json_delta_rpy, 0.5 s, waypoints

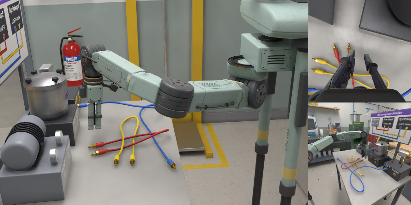R 757 -27 932, 8 3 -100, 26 -96 0, 26. Base. Camera 589 1200 1503, -4 -92 -38, -100 5 -3

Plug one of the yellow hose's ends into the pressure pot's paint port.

{"arm": {"position": {"x": -42.0, "y": 69.5, "z": -0.1}, "rotation": {"roll": -0.1, "pitch": 0.0, "yaw": 34.3}, "grip": 0.24}}
